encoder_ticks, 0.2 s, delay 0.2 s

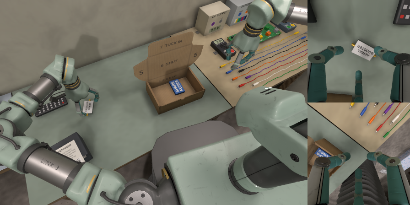R joints 126 54 -115 110 -103 107 -3, 441 -299 199, 0 0 -100, -94 -34 0, 44, tips 0 -30 146, 26 15 146, -26 15 146. L joints 100 57 -105 95 -116 99 52, 504 362 65, 0 0 -100, 70 71 0, 79, tips 0 47 146, 41 -24 147, -41 -24 147. Torso joints 261. Base. Camera 18 195 763, 50 -16 -85, -29 -96 1
3486,2663,737,3296,876,3261,2010,44,0,-30,146,26,15,146,-26,15,146,3187,2694,849,3133,732,3175,2644,79,0,47,146,41,-24,147,-41,-24,147,261,0,0,2048

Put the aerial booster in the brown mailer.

3486,2663,737,3296,876,3261,2010,44,0,-30,146,26,15,147,-26,14,146,3146,2695,851,3120,727,3136,2651,78,0,47,146,40,-23,147,-41,-24,147,261,0,0,2048
